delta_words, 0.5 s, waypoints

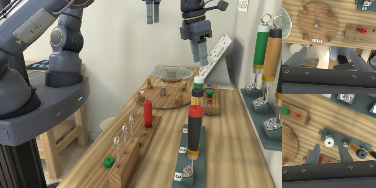R 184 156 679, 21 98 3, 16 0 -99, 45. L 50 46 957, 0 100 0, -27 0 -96, 110. Base. Camera 421, -1 37 93, 100 3 0

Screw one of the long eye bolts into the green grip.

R up 18 near 1 tipaway 0 L left 1 up 18 tipaway 0 B500500500
